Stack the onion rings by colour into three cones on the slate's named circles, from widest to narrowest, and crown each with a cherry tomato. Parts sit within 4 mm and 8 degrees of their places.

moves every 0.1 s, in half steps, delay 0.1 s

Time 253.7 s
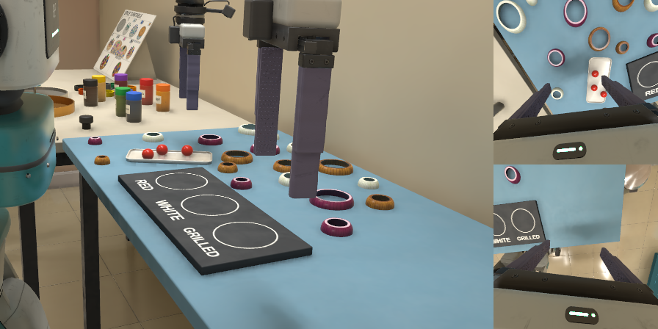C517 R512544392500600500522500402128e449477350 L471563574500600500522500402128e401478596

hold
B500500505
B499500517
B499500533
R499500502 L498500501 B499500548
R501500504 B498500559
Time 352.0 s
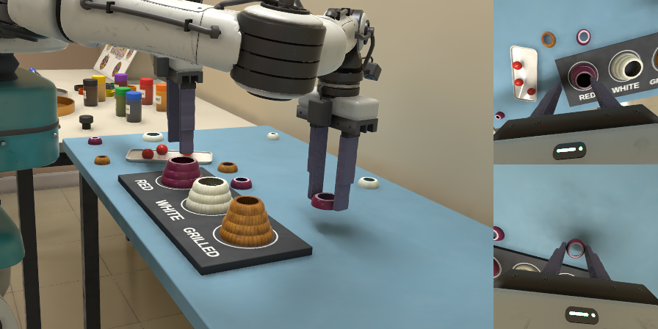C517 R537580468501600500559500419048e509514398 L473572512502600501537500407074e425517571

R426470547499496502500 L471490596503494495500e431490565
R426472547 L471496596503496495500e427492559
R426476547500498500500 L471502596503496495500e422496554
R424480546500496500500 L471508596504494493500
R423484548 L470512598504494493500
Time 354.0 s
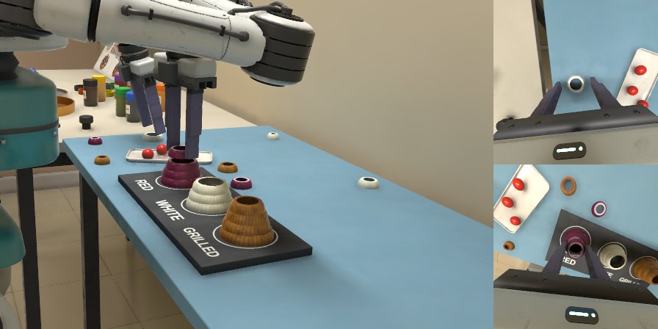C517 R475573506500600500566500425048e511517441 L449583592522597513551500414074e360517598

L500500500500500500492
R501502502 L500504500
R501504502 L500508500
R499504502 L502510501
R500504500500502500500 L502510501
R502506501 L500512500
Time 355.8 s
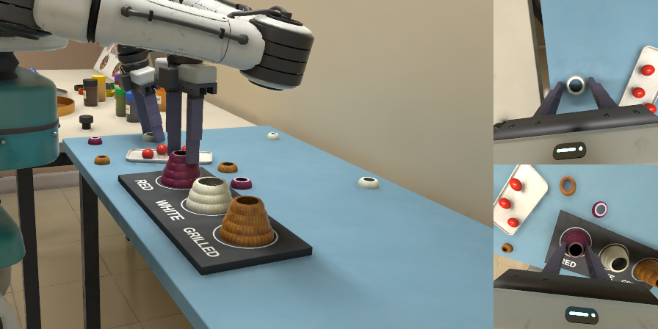C517 R475576507500600500565500424048e511518441 L449589592522597513551500414066e361519598

hold
hold
hold
R500492500 L500490500
R500482500 L500476500
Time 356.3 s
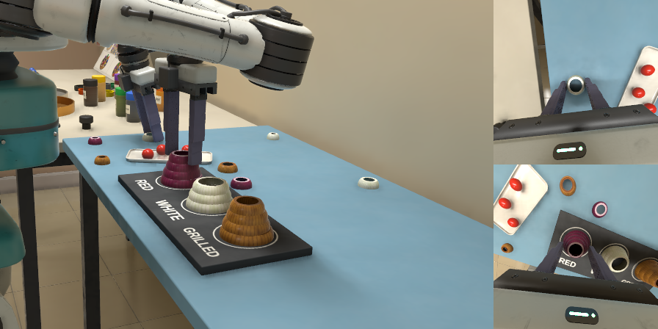C517 R475576507500600500565500424064e511518441 L449588592522597513551500414048e361519598

R501476496 L502466494500502500500
R505474489500502500500 L506462485500504500500
R514472477500504500500 L514462464500508500500
R524474465500506500500 L519464443500514500500e534486503
R529478454498506501500 L528466425500518500500e547490502
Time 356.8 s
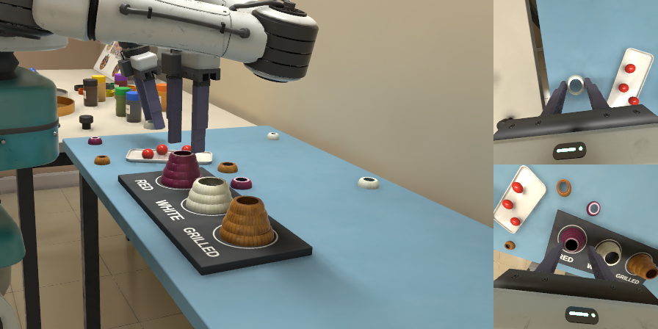C517 R477569504500600500564500423064e512515439 L451580588523597512548500412048e362517598

R535482447498506499500 L531468413500518500500
R538486442500506500500 L533470407500516500500
R536488441500506500500 L535472406500516500500
R536490441498508499500 L535474406500518500500
R538494442498508499500 L533476407499518502500
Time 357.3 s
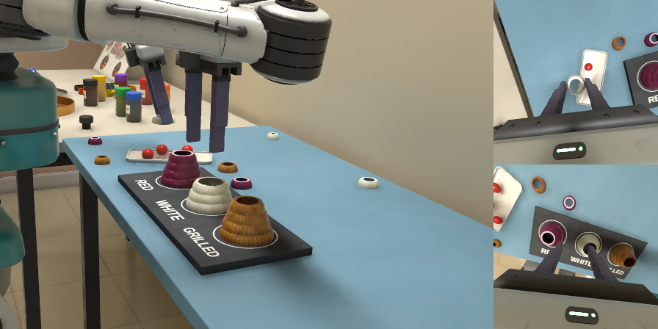C517 R486564489500600500559500419064e514513421 L459571564525596509533500406048e379516598

R536496441500506500500 L533478405500518500500
R536496441500506500500 L535480406498518499500e583490468
R536498441498506499500 L535482406498518499500e580486465
R538500442498506499500 L535482406500516500500
R538500442500508500500 L533486405500516500500
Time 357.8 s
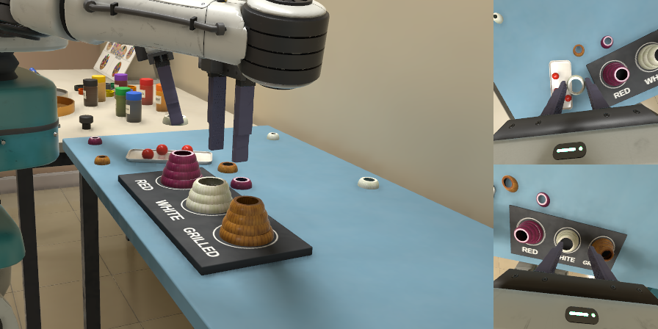C517 R496563473500600500554500416064e510511401 L469565538525597505516500401048e402514590

R536500441500508500500 L533488405498518499500
R536502441500506500500 L533492407498518499500
R538502444498506499500 L535496408500518500500
R538502442498506499500 L535500406501518498500
R536502441500506500500 L535504406499518498500
